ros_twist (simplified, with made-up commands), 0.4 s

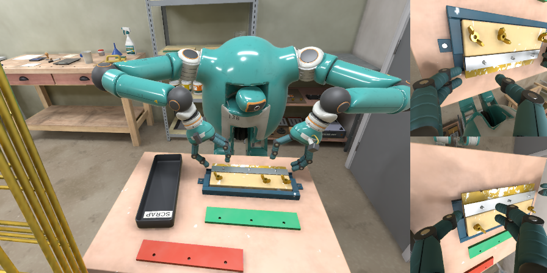R 400 -107 66, 2 43 -90, 2 90 43, 59, tips 0 -39 146, 12 38 146, -12 38 147. L 390 115 63, -3 -42 -91, -8 -91 42, 60, tips 0 39 145, 12 -38 146, -12 -38 147. Base. Camera 980 -70 525, -84 -10 -53, -10 99 -4

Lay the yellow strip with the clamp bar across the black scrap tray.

right_twist: {linear: {x: 0.001, y: 0.001, z: -0.009}, angular: {x: 0.00, y: 0.00, z: 0.00}}
right_gripper: {position: 0.060}
right_thumb: {thumb_x: 0.000, thumb_y: 0.000, thumb_z: 0.000}
right_index: {index_x: 0.000, index_y: 0.000, index_z: 0.000}
right_middle: {middle_x: 0.000, middle_y: 0.000, middle_z: 0.000}
left_twist: {linear: {x: -0.001, y: -0.001, z: -0.009}, angular: {x: 0.00, y: 0.00, z: 0.00}}
left_gripper: {position: 0.060}
left_thumb: {thumb_x: 0.000, thumb_y: 0.000, thumb_z: 0.000}
left_index: {index_x: 0.000, index_y: 0.000, index_z: 0.000}
left_middle: {middle_x: 0.000, middle_y: 0.000, middle_z: 0.000}
cmd_vel: {linear: {x: 0.000, y: 0.000}, angular: {z: 0.000}}
